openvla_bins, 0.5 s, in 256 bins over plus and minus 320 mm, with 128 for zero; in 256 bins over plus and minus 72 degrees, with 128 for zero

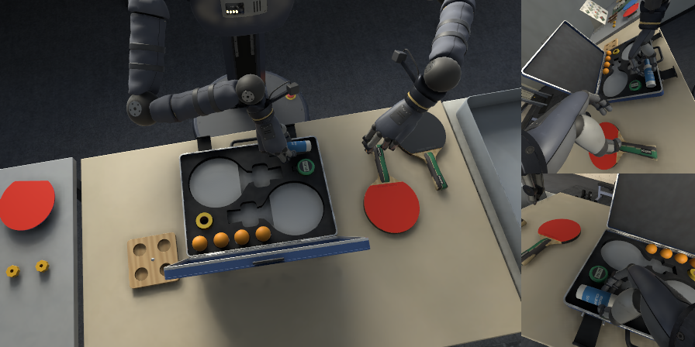R 80 -75 1202, 41 19 90, 12 96 -25, 24, tips 15 26 124, 23 64 125, 6 66 125, -10 42 56, -22 42 51. L 299 -88 1076, 2 39 92, 80 -56 22, 55, tips 15 -12 124, 24 -82 126, 6 -82 126, -10 -40 66, -22 -39 60. Base. Camera 1138, -2 -39 -92

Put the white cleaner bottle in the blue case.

129 129 130 129 135 125 25 128 128 128 128 128 128 128 128 128 128 128 128 128 128 128 128 128 128 128 128 128 146 128 128 128 128 128 128 128 128 128 128 128 128 128 128 128 128 128 128
